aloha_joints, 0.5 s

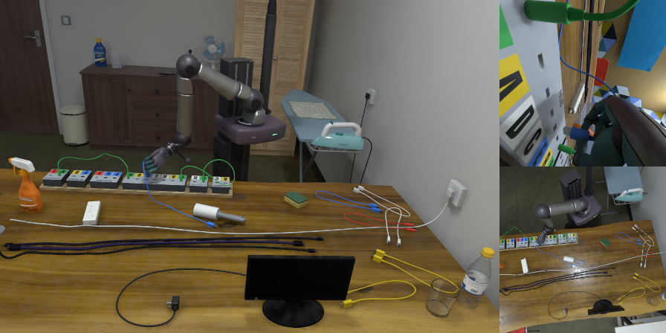R joints 96 62 -10 117 -28 -67 -60, -8 -507 848, -41 -74 -53, 88 -48 0, 2, tips 17 34 107, 18 58 109, 6 45 63, -10 43 56, -22 42 51. Torso joints 735. Base. Camera 1530 -936 1647, -76 49 -43, 51 85 7
[1.674, 1.075, -0.178, 2.047, -0.481, -1.177, -1.042, 0.03, 0.017, 0.034, 0.107, 0.018, 0.058, 0.109, 0.006, 0.045, 0.063, -0.010, 0.043, 0.056, -0.022, 0.042, 0.051, 0.735, 0.000, 0.000, 0.000]

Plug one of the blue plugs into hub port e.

[1.669, 1.073, -0.176, 2.052, -0.475, -1.177, -1.045, 0.00, 0.020, 0.057, 0.092, 0.023, 0.036, 0.092, 0.006, 0.045, 0.063, -0.010, 0.043, 0.056, -0.021, 0.042, 0.051, 0.735, 0.000, 0.000, 0.000]
